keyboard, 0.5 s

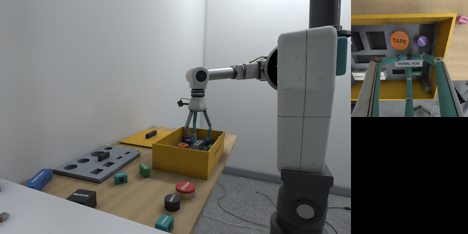R 100 289 916, 1 100 -1, 80 -1 59, 22, tips 0 -15 198, 12 5 198, -22 12 200. Base. Camera 343, 0 19 98, 100 -2 0

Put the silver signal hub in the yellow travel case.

> f11 s1 x15 thumb 0 -2 1 index 4 0 1 middle -6 3 2
